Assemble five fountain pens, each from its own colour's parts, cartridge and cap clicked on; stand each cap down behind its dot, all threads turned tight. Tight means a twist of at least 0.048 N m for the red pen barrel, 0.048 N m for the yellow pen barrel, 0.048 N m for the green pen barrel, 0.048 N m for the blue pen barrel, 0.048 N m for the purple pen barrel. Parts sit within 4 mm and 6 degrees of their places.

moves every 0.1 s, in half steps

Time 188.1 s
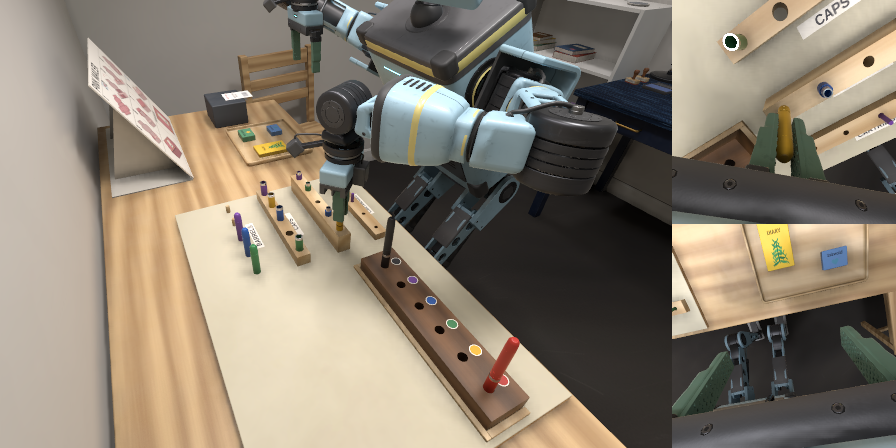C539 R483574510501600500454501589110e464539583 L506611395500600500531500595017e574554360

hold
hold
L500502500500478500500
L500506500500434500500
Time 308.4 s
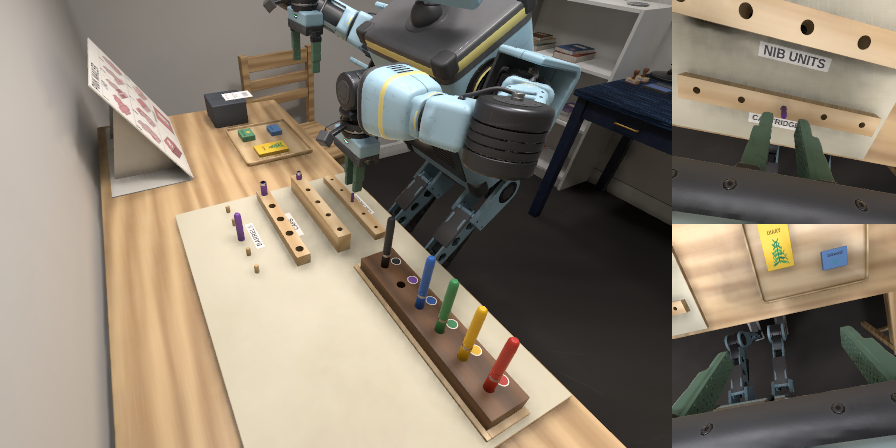C539 R483575510501600500454501589110e464539583 L513615428500600500454500589023e558553366

hold
L499510498
L500520500500500500497
L500528500
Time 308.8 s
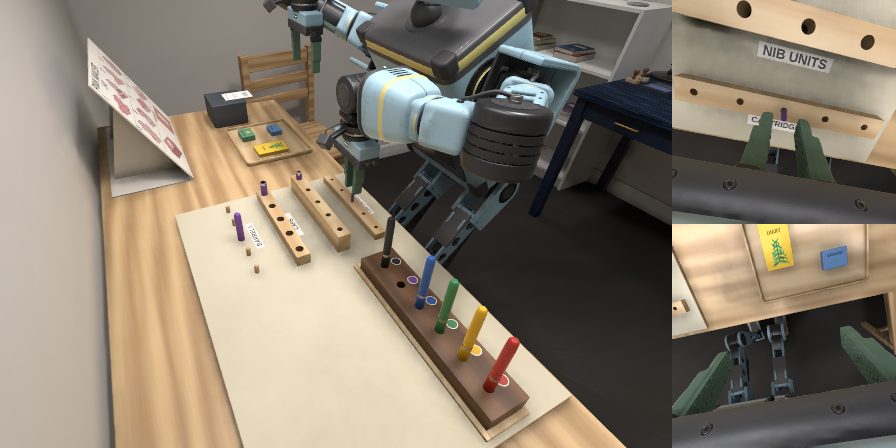C539 R483575510501600500454501589110e464539583 L513617428500600500454500589020e557554366

L500530500
L500528500
L500522500
L500512500
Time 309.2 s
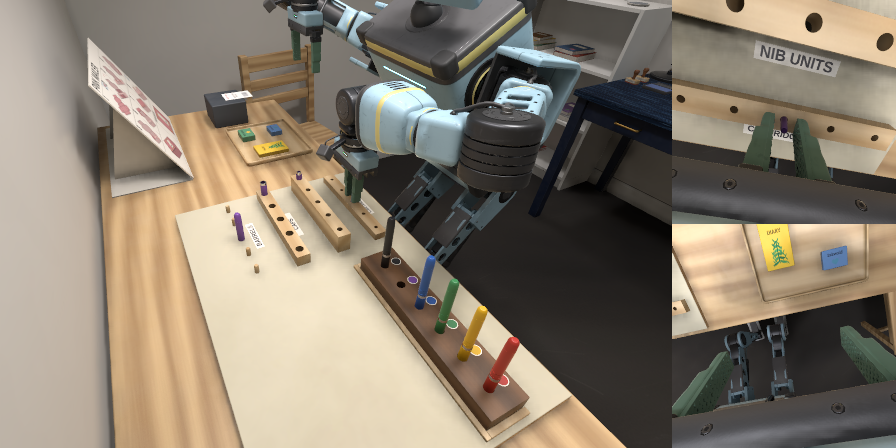C539 R483575510501600500454501589110e464539583 L513623428500600500454500589020e557557366

L500504500
hold
L500500500500500500479
hold
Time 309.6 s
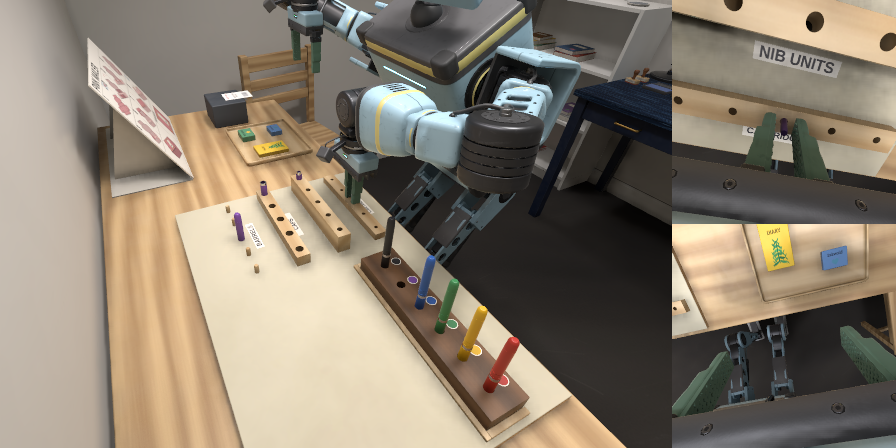C539 R483575510501600500454501589110e464539583 L513624428500600500454500589011e557558366

hold
hold
hold
hold
L500484500
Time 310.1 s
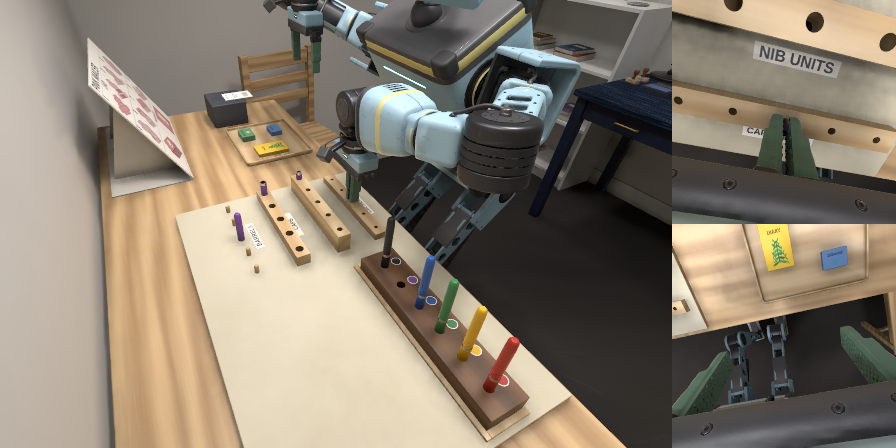C539 R483575510501600500454501589110e464539583 L513623428500600500454500589005e557558366

L500464500
L498438501e507464502
L491424505e500454510
L461430515
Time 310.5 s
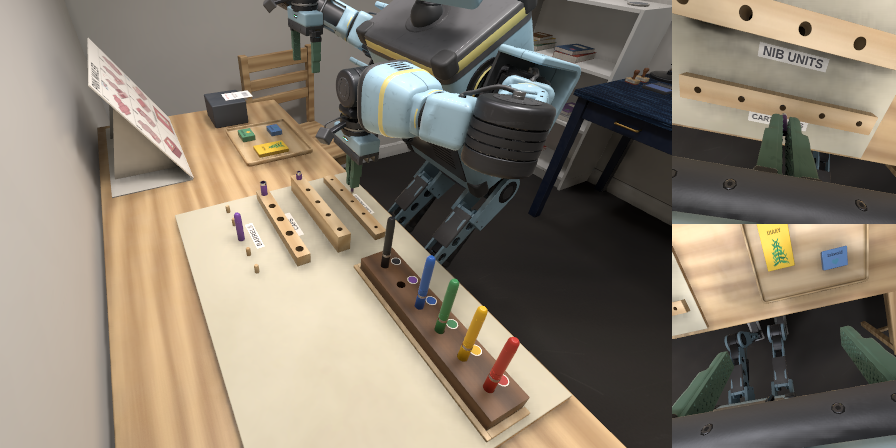C539 R483575510501600500454501589110e464539583 L512612428499600500454500589005e557551367

L434450528
L412466537
L404476539
L406480539e434486558
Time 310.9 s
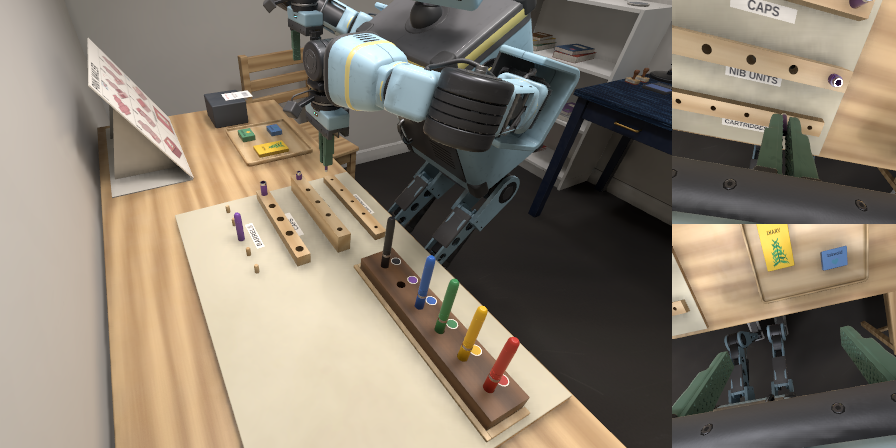C539 R483575510501600500454500589110e464539583 L495603435500600500454500589005e544547377

L417486536
L443500524
L469514512
L487514503
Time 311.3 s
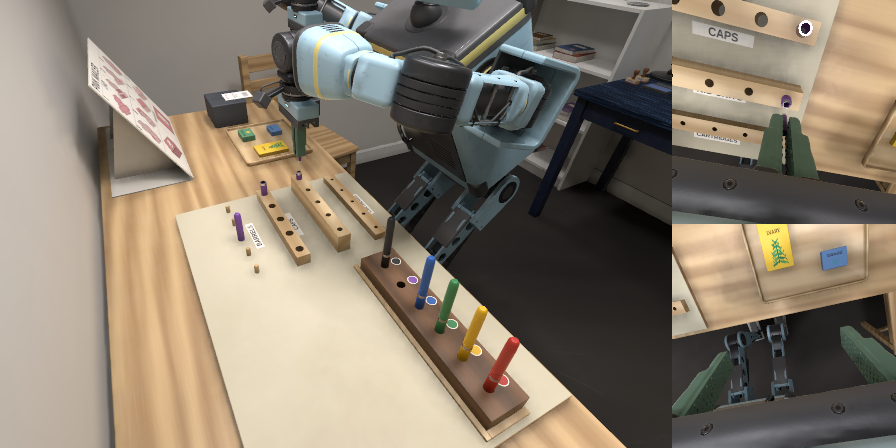C539 R483575511501600500454500589110e464539583 L482602441500600499454500589005e535546385

hold
hold
hold
L501514502
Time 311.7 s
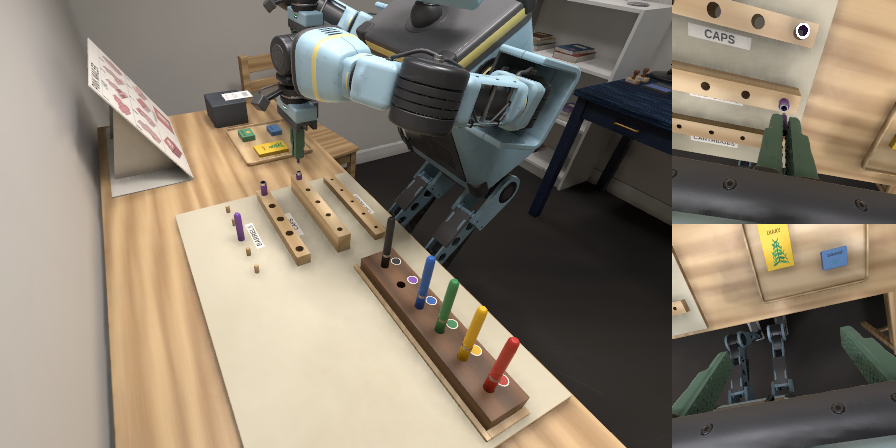C539 R483575510501600500454501589110e464539583 L481603441500600500454500589005e535547386

L501528502
L500534500502500499500
L502532499
L502530499
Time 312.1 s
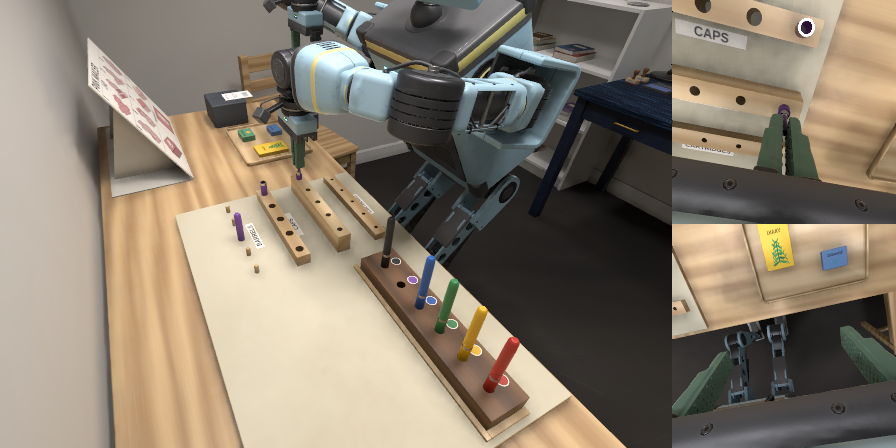C539 R483575510501600500454501589110e464539583 L482610441500600500454500589005e534550385

L500528500
L500528500
L500532500
L500528500
hold
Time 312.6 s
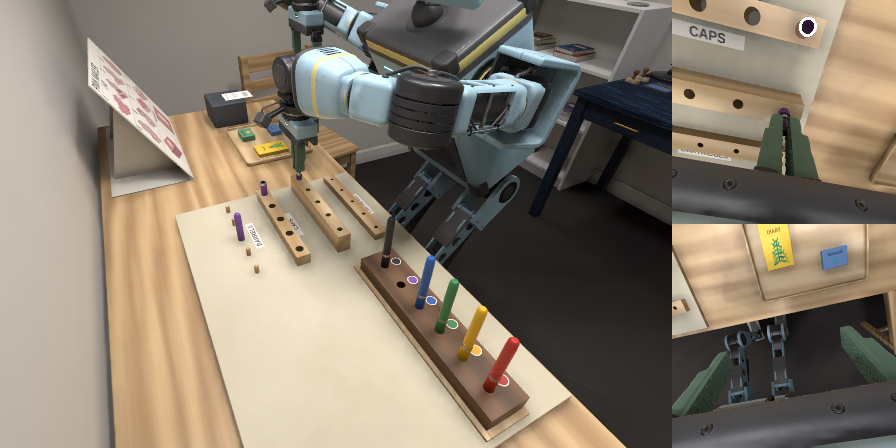C539 R483574511500600500454501589110e464539583 L481612441499600500454500589005e534552385

hold
L502516499
L502506499499500498517
L502504499
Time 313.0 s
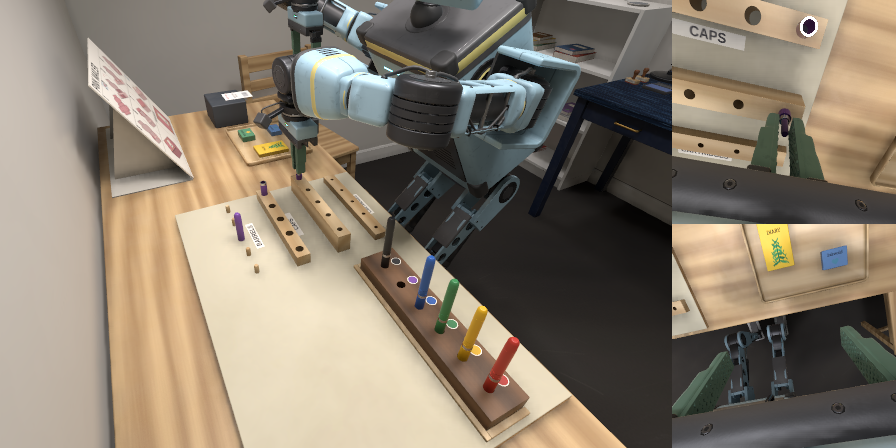C539 R483575511501600500454501589110e464539583 L482613441500600499454500589019e534552385

L501500502500500500500
hold
L500496500
L499484498
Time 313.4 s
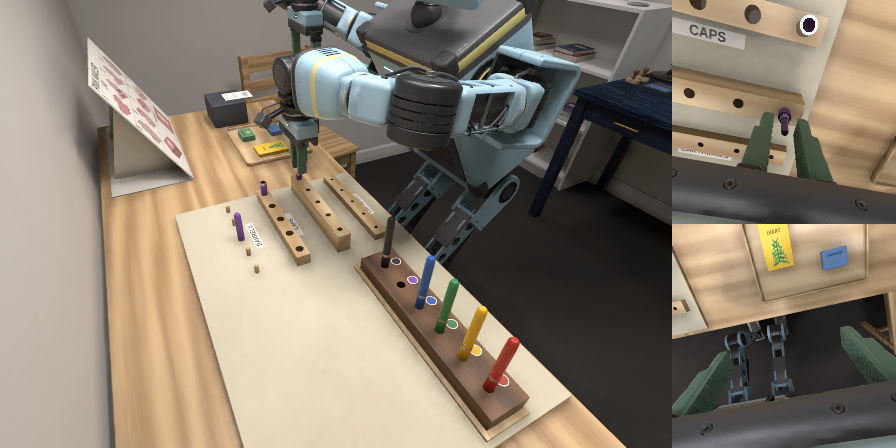C539 R483575510501600500454501589110e464539583 L482612441500600500454500589022e534552385

L498470497500498500504
L493456490500488500500e507470502
L487454480500472500500
L475470461500440500500
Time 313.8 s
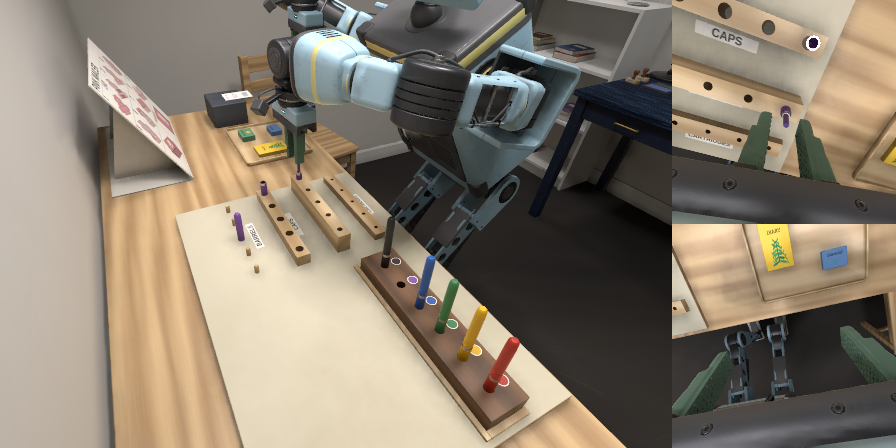C539 R483575511501600500454501589110e464539583 L480603438500600500441500580026e535547385

L465492444502412499500
L460502435502398499500
L459504433500396500500e506496495
L459504433500396500500e502496499
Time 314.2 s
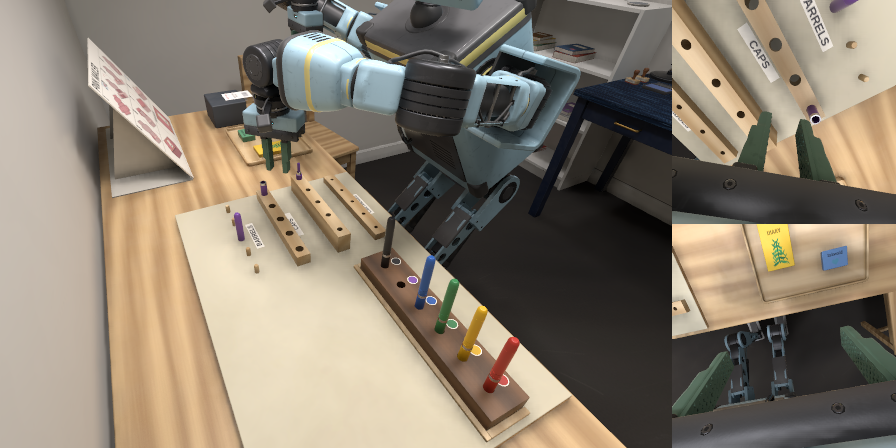C539 R483575510501600500454501589110e464539583 L471603424500600500402500518026e536546384

L456502433500396500500e498494504
L455502431500396500500
L456504433500396500500
L459502433500396500500
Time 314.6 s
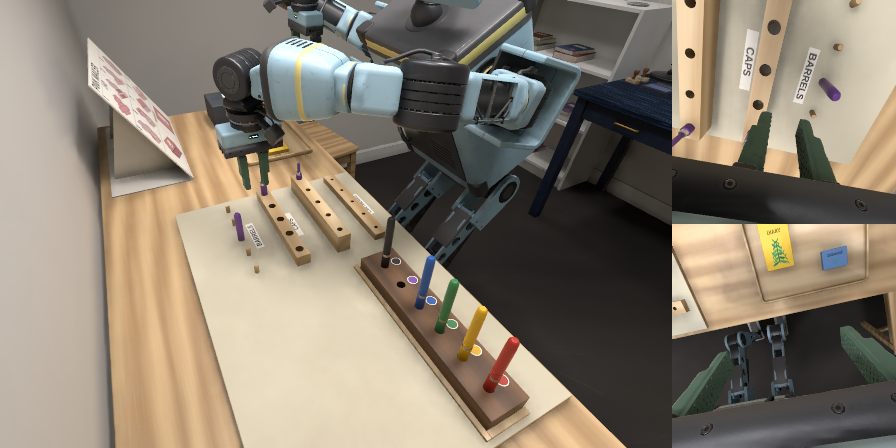C539 R483575510501600500454500589110e464539583 L462604409500600501418501443026e535546385

L460504435500398500500
L466504446500410500500
L476508463500432500500
L485516477498462501500
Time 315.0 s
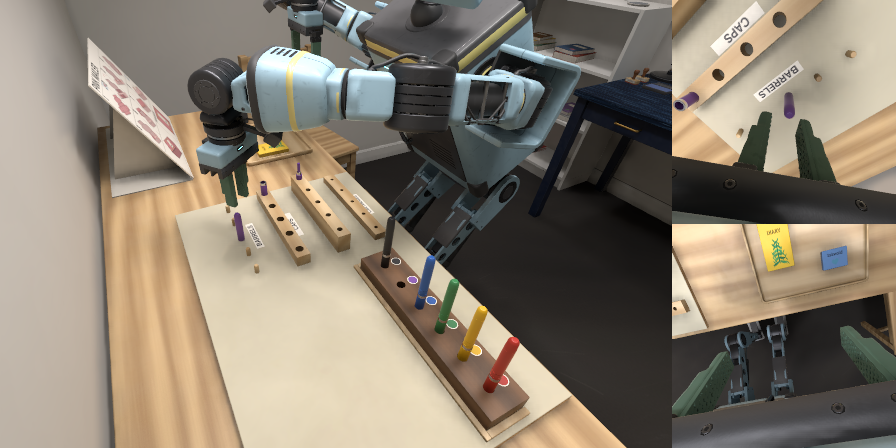C539 R483575510501600500454501589110e464539583 L456605399500600501464501407026e532549388

L491522489498488501500
L496518495
hold
L500500500
hold
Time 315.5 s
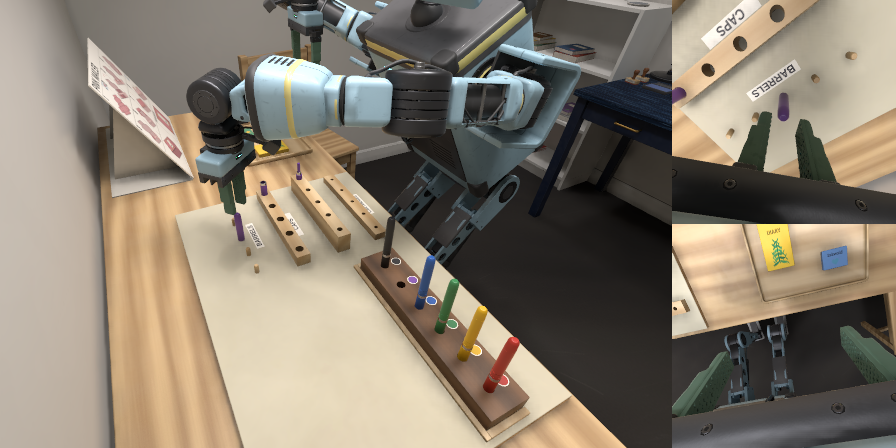C539 R483575510501600500454501589110e464539583 L455608398500600500466500406026e531550388

L500502500
L500516500
L498534501
L498548501
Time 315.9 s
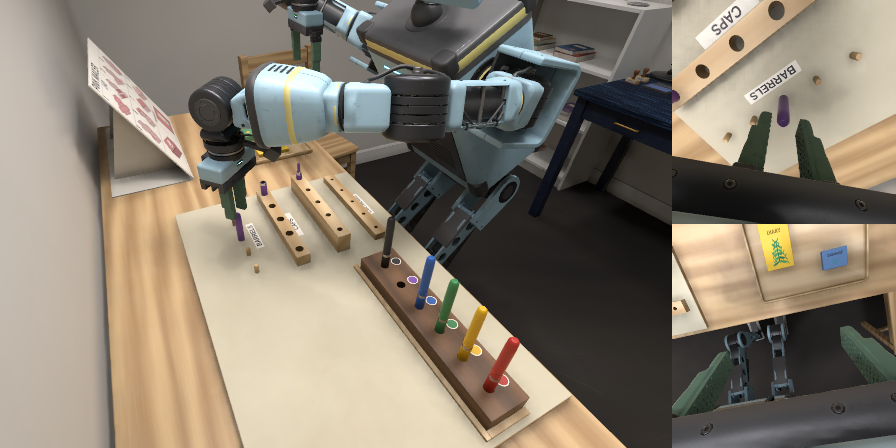C539 R483575510501600500454501589110e464539583 L455613398500600500466500406026e531552388

L501556502
L501550502
L500542500
L500522500
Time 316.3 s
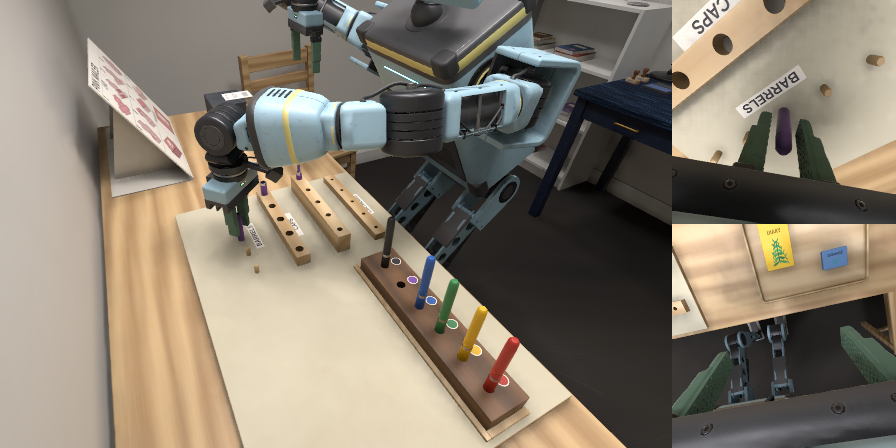C539 R483575510501600500454501589110e464539583 L455623398500600500465500406026e530557387

L500508500
hold
L500500500500500500474
hold
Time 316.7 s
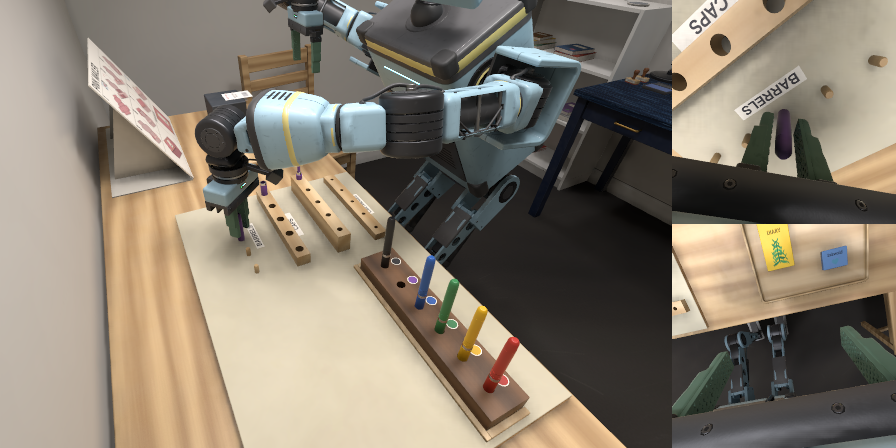C539 R483575510501600500454501589110e464539583 L455623398500600500465500406015e530558387

hold
hold
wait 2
L500484500
L500466500e500476503
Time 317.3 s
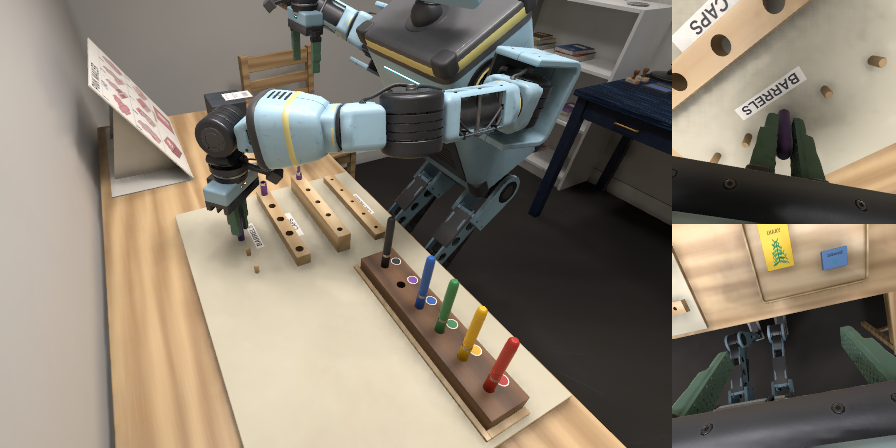C539 R483575510501600500454501589110e464539583 L455622398500600500465500406013e530557387

L500440500
L502424503500498500500
L508422514500486500500
L516434528499470498500
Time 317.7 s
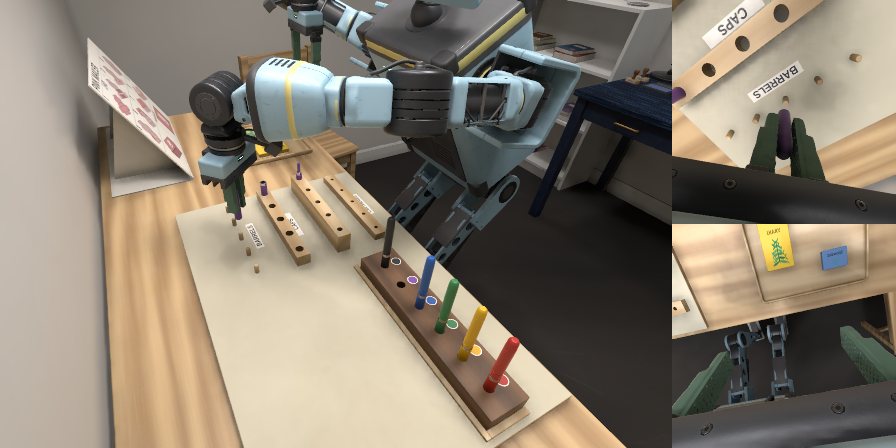C539 R483575510501600500454501589110e464539583 L456607399499600500469500405013e532549388

L525456539500444497500e514456502
L531478547502420499500e517456499
L533488553502408499500
L535492556502408499500
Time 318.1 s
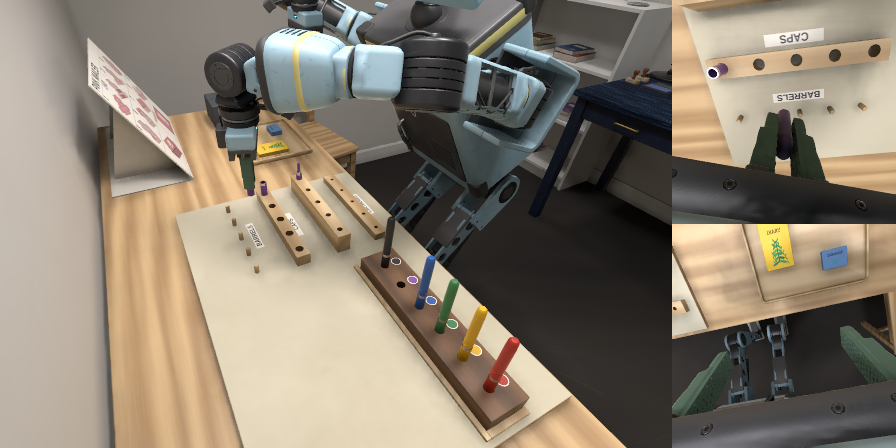C539 R483575510501600500454501589110e464539583 L462601409500600500522500402013e535540388

L537490558500408500500
L538490559500406500500
L540490562502404499500e513458513
L540492562502402499500e510454520
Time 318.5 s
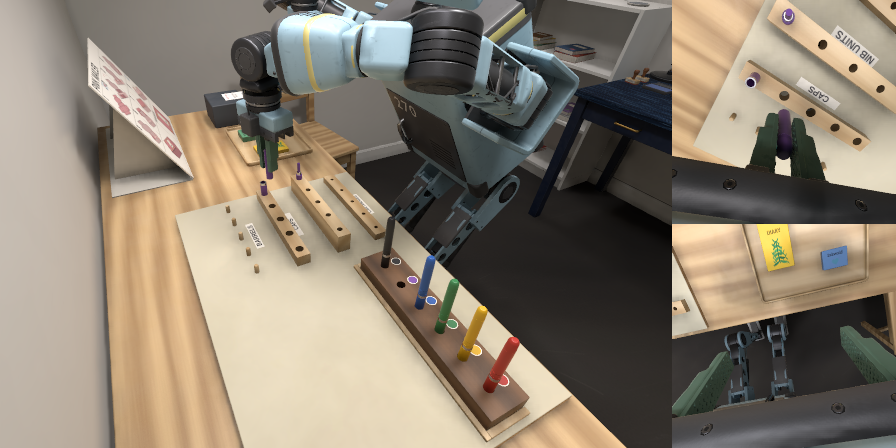C539 R483575510501600500454501589110e464539583 L470599422500600500579500439013e538532389

L540490562502400499500e511452524
L540490562502400499500e510452530
L539492561502402499500e508458530
L531496550502416499500e501486512
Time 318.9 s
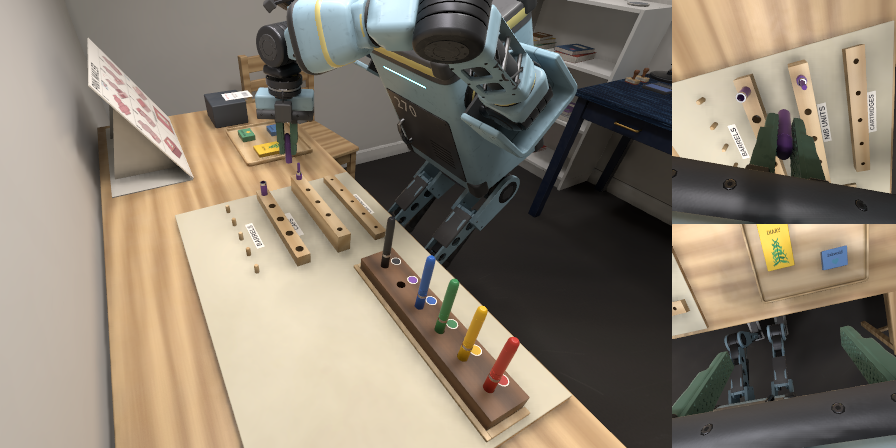C539 R483575511501600500454501589110e464539583 L478597435500600500600500508013e541522395

L522502536502434499500e497502502
L514514522502462499500e494506502
L507520512e492506503
L502516506e494506502
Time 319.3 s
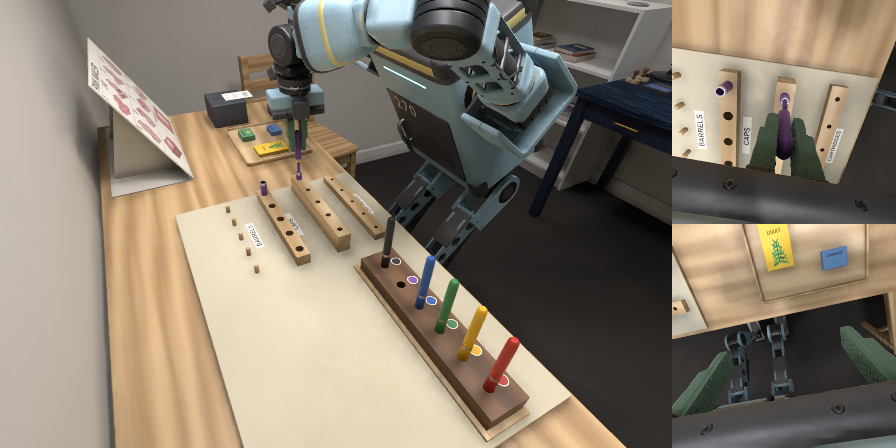C539 R483575510501600500454501589110e464539583 L481599441500600500592500538013e540523396

Le497504500
hold
hold
L500506500500480500500
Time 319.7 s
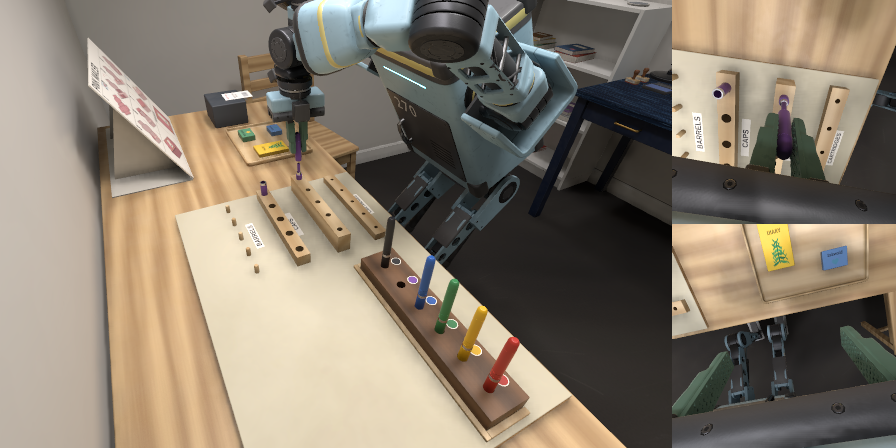C539 R483575510501600500454501589110e464539583 L481600441500600500593500538013e539523396

L500514500500462500500
L500524500500470500500
L500530500
L500528500
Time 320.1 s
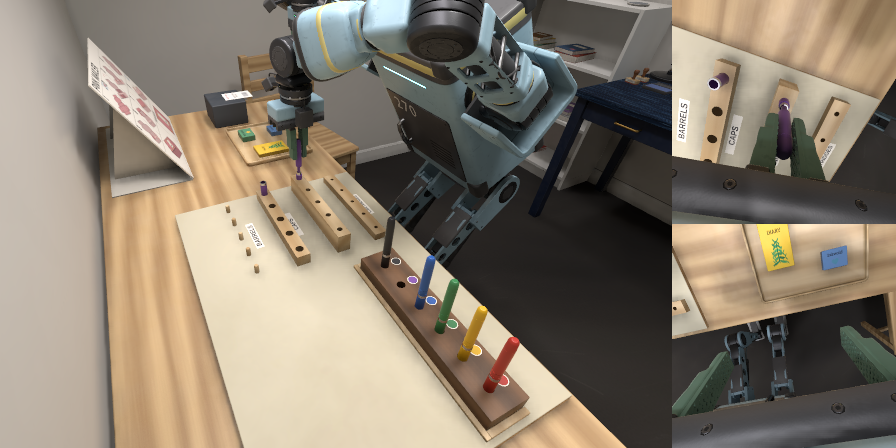C539 R483575511501600500454501589110e464539583 L481604441500600500584500555013e538523397

L500516500
L501508502
hold
L500500500
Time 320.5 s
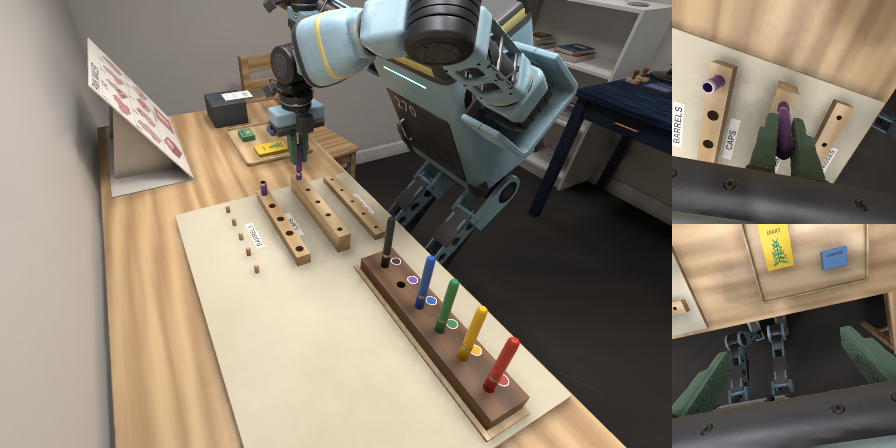C539 R483575510501600500454501589110e464539583 L482607441500600500584500555013e538524396

hold
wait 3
L498502501
L498506501
L500508500
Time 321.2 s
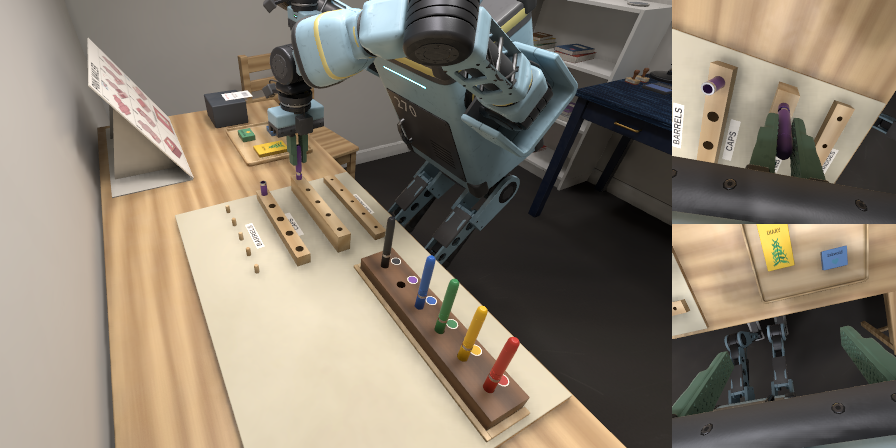C539 R483575510501600500454501589110e464539583 L481607441500600500584500555013e537525397

L500510500
L500510500
hold
hold
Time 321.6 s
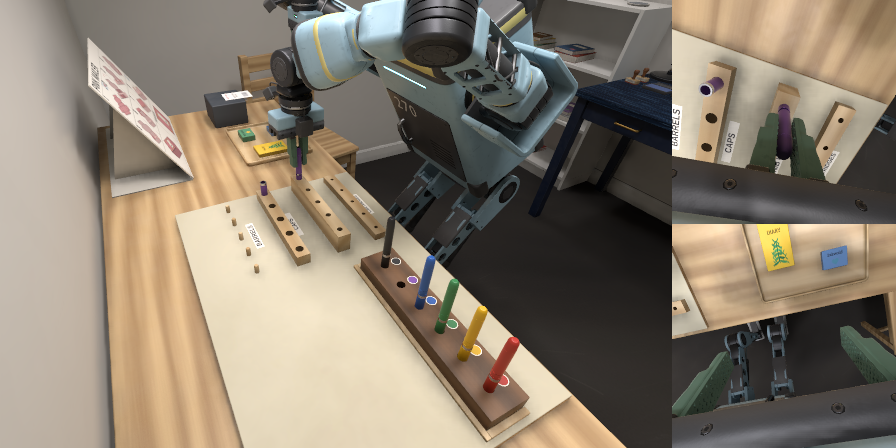C539 R483575510501600500454501589110e464539583 L481609441500600500584500555013e537525397

L500504500500550500500
L502506499500600500500
L502506499500620500500
L502506499500620500500e495530481
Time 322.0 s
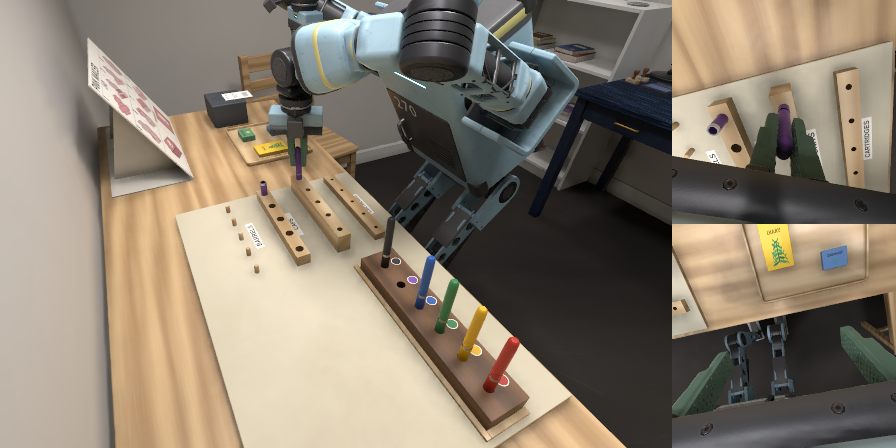C539 R483575511501600500454501589110e464539583 L481609441500600500599500489013e536530393

L502506499500622500500
L502506499500622500500
L502506499500624500500
L502506499500622500500e497526487
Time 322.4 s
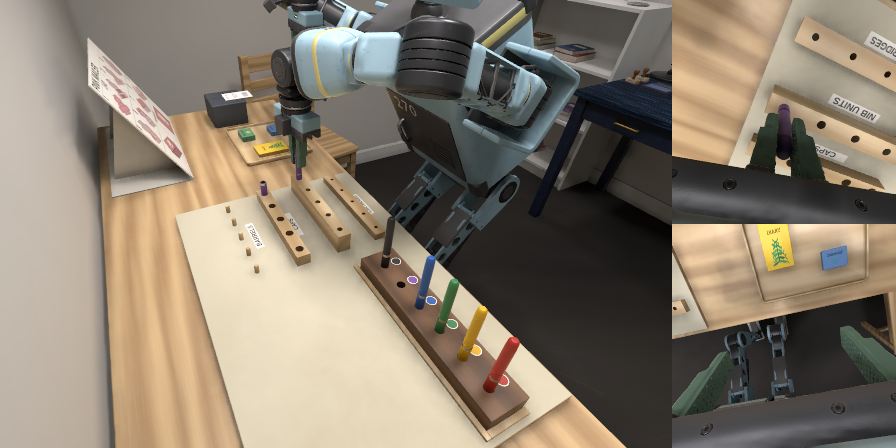C539 R483575511501600500454501589110e464539583 L482609441500600500553500415013e536536390

L502506499500622500500
L500506500500622500500
L500506500500622500500e497526490
L499506498500622500500
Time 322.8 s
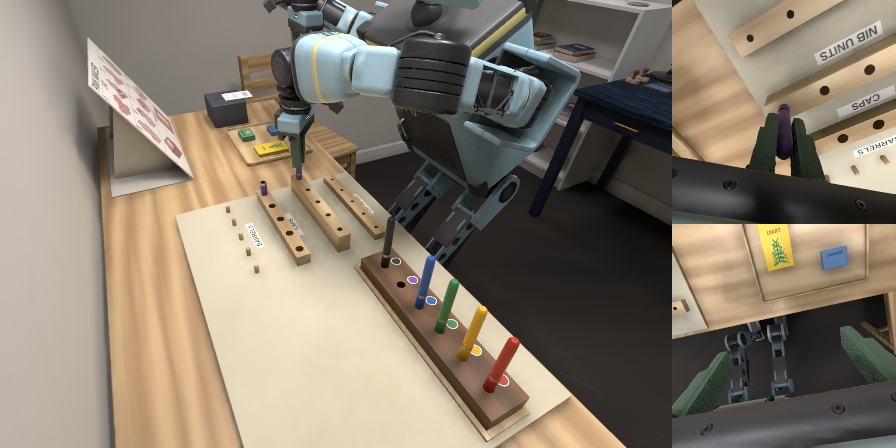C539 R483575510501600500454501589110e464539583 L482609441500600500478500402013e535541388

L499506498501624502500e500522490
L499506498501622502500
L499506498498622501500
L499506498498624501500e498520494
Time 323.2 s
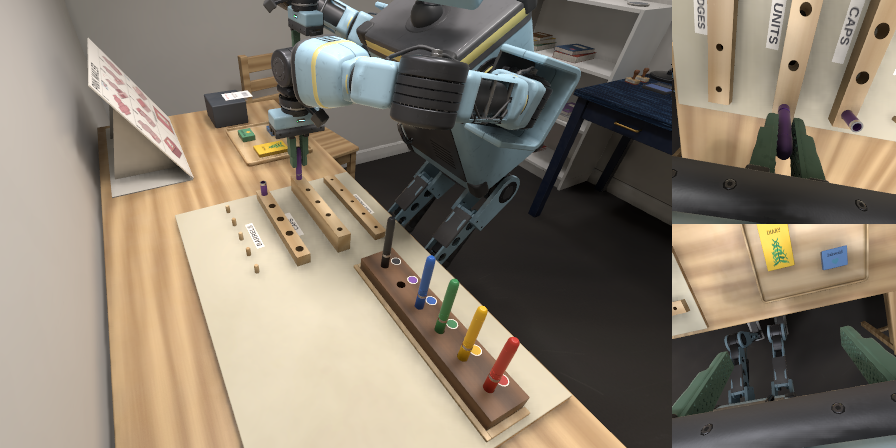C539 R483575511501600500454501589110e464539583 L482609441500600500406500467013e534546386

L499506498500622500500
L499506498500622500500
L500506500500622500500e496518498
L500506500500622500500
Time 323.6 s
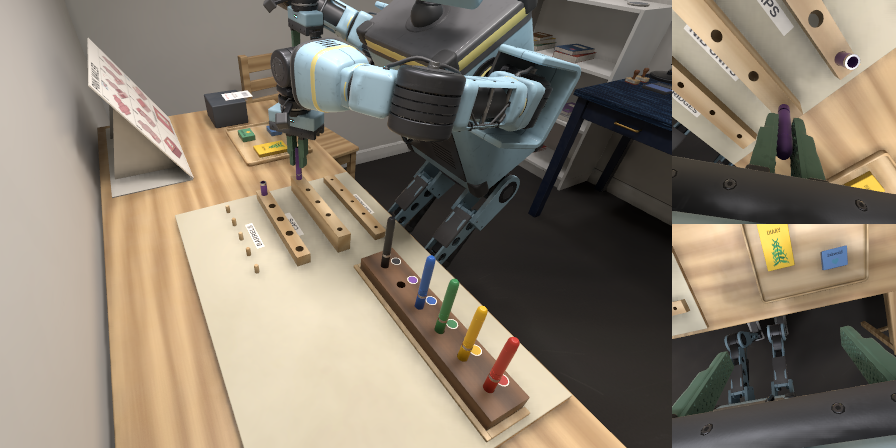C539 R483574510501600500454501589110e464539583 L481609441500600500416500554013e534549385

L500506500498624501500
L500506500501622502500e499512498
L500506500500620500500
L500506500500622500500
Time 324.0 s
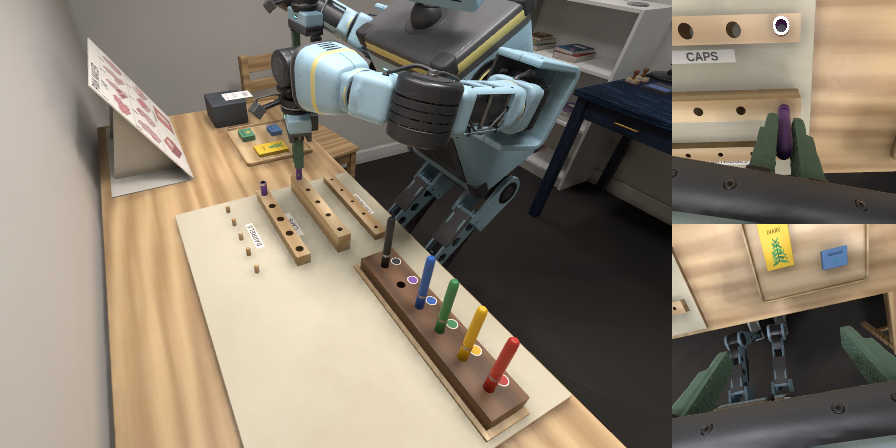C539 R483575511501600500454501589110e464540582 L481609441500600500489500599013e534552385

L500506500500620500500
L500506500500612500500e498514497
L500506500500576500500
hold
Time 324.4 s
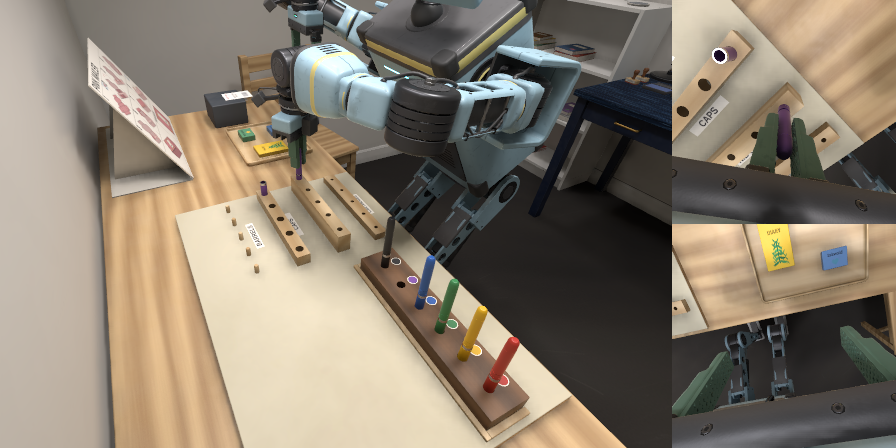C539 R483575510501600500454501589110e464539583 L481609441500600500552500585013e533554385

L500506500500506500500
hold
L500500500500500500500
hold
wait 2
